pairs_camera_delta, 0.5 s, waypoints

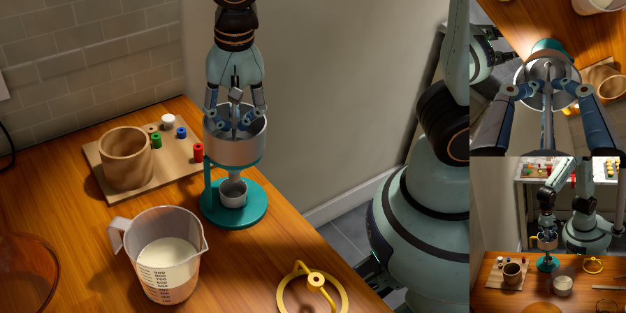R 0 -61 815, 0 73 68, -87 -33 36, 13, tips 0 -14 146, 13 8 146, -12 7 146. Base. Camera 713, 0 -74 -67

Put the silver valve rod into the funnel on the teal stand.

position x=+0 y=-13 z=-12 rotation rx=-0.5 ry=+0.0 rz=+0.0 grip=+25 thumb thumb_x=+0 thumb_y=-13 thumb_z=+0 index index_x=+10 index_y=+6 index_z=+0 middle middle_x=-11 middle_y=+6 middle_z=+0 | base forward=+0 left=+0 turn_left=+0.0
